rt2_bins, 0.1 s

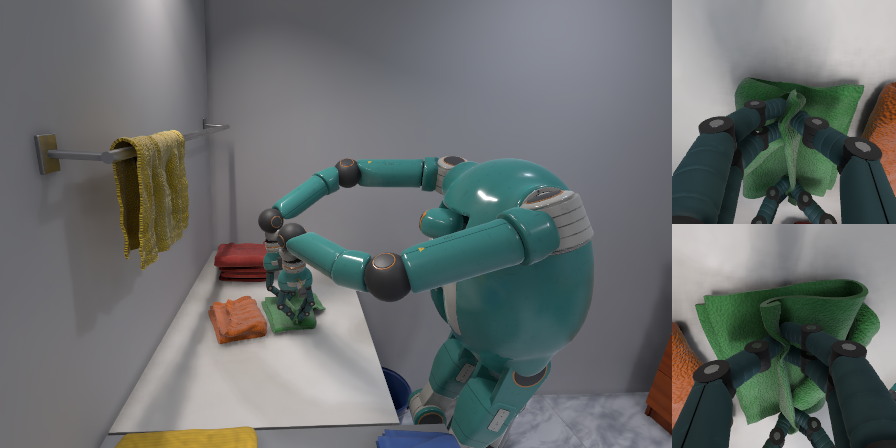R 531 -162 815, -20 8 -98, -96 -23 18, 0, tips 0 -9 145, 12 4 147, -12 4 147. L 496 -44 823, -9 -14 -99, 97 19 -11, 1, tips 0 14 145, 12 -5 146, -12 -4 147. Base. Camera 519 855 1356, -12 -95 -29, -99 10 6

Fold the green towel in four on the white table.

0 129 129 128 128 128 128 255 128 128 128 128 128 128 128 128 128 128 128 128 128 128 128 255 128 128 128 128 128 128 128 128 128 128 128 128
